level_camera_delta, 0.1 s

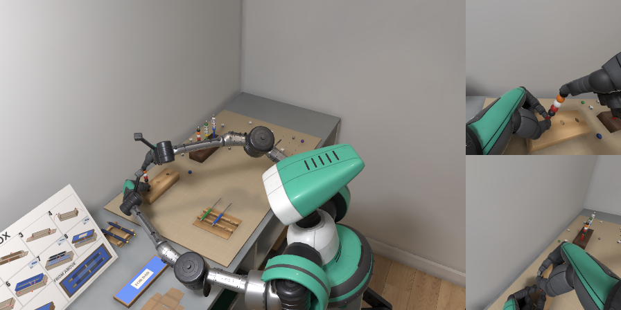R -324 921 1211, -58 81 10, 16 -1 99, 2, tips 15 34 124, 16 56 126, 7 45 63, -10 42 56, -22 42 51. L -332 1017 1204, 44 52 73, 86 0 -52, 0, tips 16 -37 124, 16 -54 126, 7 -45 62, -10 -43 56, -22 -41 51. Base. Camera 1092, 0 58 81, 100 -1 0

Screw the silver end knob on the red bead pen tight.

R500501502500472500501t500498500i500500500m500499500r500500500l500500500 L501500501500500500500t503476490i506526487m500500500r500501500l500500500 B500500500
